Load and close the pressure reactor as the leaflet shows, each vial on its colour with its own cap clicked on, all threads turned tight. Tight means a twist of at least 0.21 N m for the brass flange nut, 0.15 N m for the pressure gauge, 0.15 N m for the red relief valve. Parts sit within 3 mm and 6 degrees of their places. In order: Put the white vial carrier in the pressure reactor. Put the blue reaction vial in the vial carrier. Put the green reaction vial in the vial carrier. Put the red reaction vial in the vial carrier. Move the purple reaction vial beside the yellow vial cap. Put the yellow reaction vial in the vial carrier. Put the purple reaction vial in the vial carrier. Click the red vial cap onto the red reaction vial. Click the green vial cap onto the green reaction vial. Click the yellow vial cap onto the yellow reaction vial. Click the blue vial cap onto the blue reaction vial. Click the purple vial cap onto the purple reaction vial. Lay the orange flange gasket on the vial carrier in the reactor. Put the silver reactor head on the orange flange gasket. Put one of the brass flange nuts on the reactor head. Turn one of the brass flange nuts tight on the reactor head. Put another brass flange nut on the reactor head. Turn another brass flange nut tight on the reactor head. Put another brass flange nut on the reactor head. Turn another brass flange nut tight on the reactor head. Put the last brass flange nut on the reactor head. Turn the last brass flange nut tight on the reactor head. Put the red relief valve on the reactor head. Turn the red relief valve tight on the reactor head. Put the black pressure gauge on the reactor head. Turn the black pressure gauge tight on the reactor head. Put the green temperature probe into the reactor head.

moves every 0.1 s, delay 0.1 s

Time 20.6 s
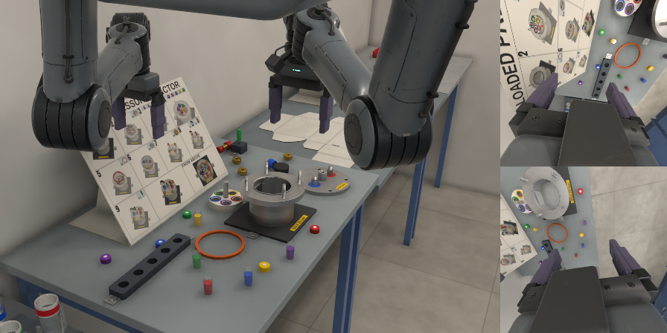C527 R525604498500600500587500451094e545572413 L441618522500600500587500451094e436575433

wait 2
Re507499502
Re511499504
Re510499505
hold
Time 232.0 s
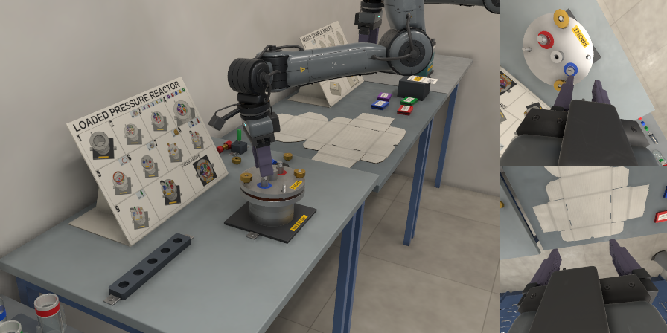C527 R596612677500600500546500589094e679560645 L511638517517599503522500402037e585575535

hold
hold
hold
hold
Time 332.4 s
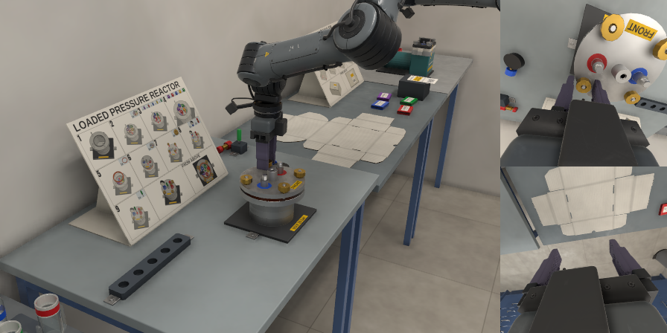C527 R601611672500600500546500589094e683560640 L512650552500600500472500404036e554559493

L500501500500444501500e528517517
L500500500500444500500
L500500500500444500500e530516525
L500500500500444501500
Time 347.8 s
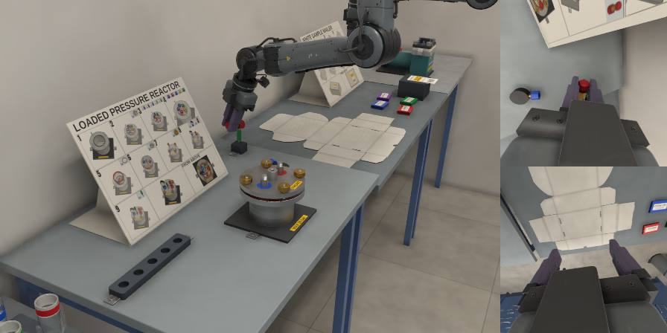C527 R589611696500600500546500589094e671560664 L486651615470595511446473580020e573574549

L521483451500519529500
L521483450498517531500
L521482449497515532500
L522482449495513532500
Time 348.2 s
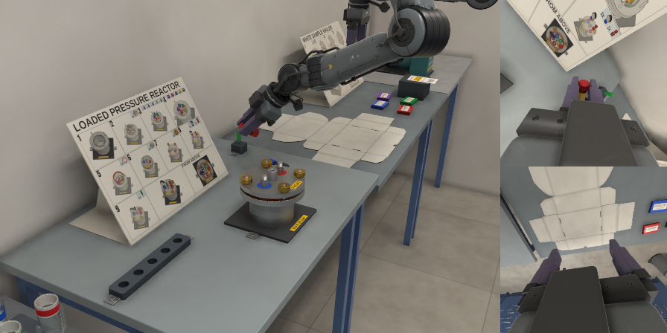C527 R589611696500600500546500589094e671560664 L497643590435571527492457590020e586560518

L522482448494511533500
L522482448493509533500
L523481447492507533500
L523481449492505533500
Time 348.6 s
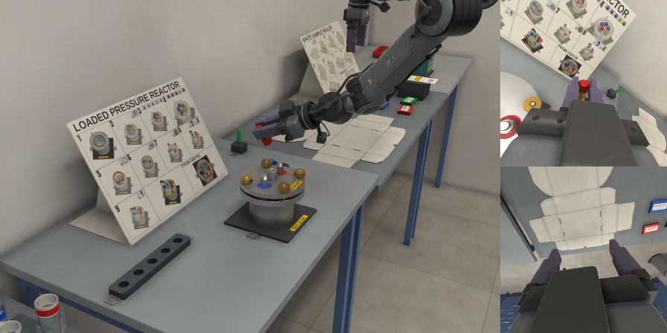C527 R589611696500600500547500589094e671560664 L506634568414536536526470592020e593548507

L522484454492504531500
L518490465493502523500
L513497476496500516500
L506503487498500509500
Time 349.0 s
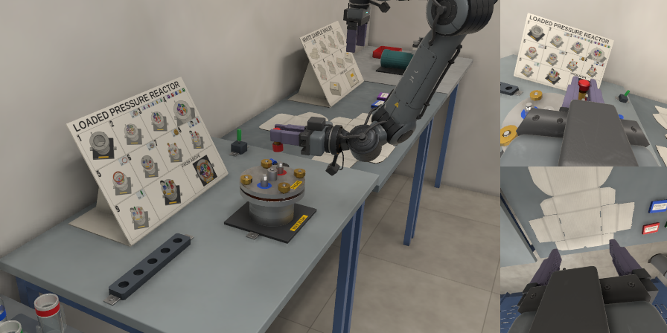C527 R589611696500600500547500589094e671560665 L516627549408502540539495592020e600549512

L503507495
L500506498
L500504499500500501500
hold
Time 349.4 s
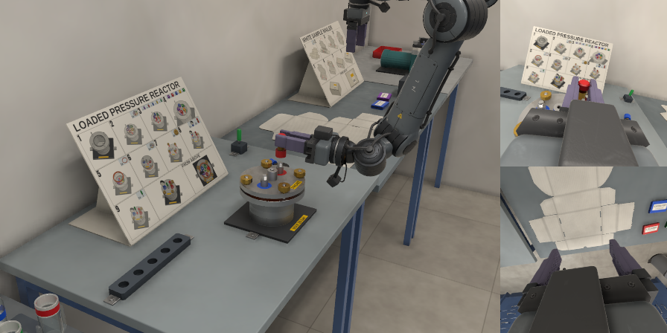C527 R589611696500600500546500589094e671560665 L518629545408496540540500592020e600553518

hold
hold
hold
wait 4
L500505501499500500500
